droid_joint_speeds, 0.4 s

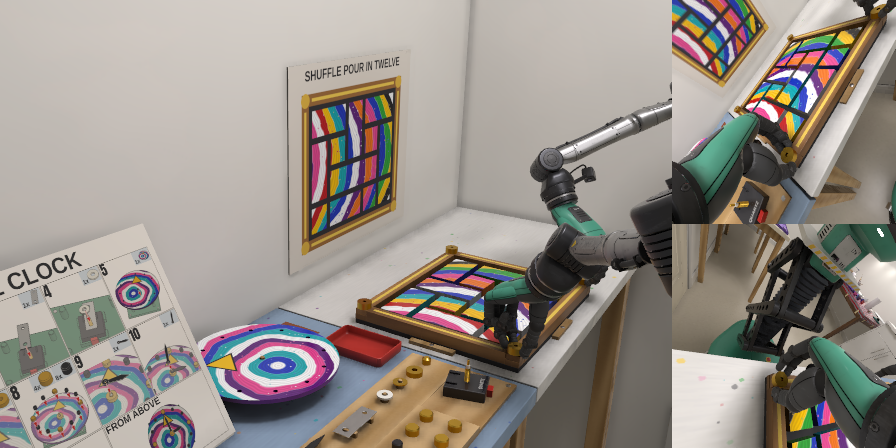R joints 86 44 -107 91 121 -82 -115, 371 -161 44, -2 1 -100, -90 44 3, 23, tips 15 27 124, 24 66 125, 6 65 126, -10 40 66, -22 39 59. L joints 77 77 -106 132 32 -39 51, 376 181 44, 3 -1 -100, -87 49 -3, 21, tips 15 -29 125, 23 -65 126, 7 -65 126, -10 -40 66, -21 -39 60. Torso joints 301. Base. Camera 47 1185 574, 52 -79 -32, -83 -56 1

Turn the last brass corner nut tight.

[0.00, 0.00, 0.00, -0.01, 0.00, 0.00, 0.00, 0.95, 0.002, 0.021, -0.007, -0.002, -0.012, -0.004, 0.000, -0.010, -0.006, 0.000, 0.000, 0.000, 0.000, 0.000, 0.000, 0.00, 0.00, 0.00, -0.01, 0.00, 0.00, 0.00, 0.97, 0.004, -0.048, -0.019, -0.004, 0.019, -0.009, -0.002, 0.020, -0.011, 0.000, 0.000, -0.007, 0.001, 0.000, -0.006, 0.000, 0.000, 0.000, 0.000]
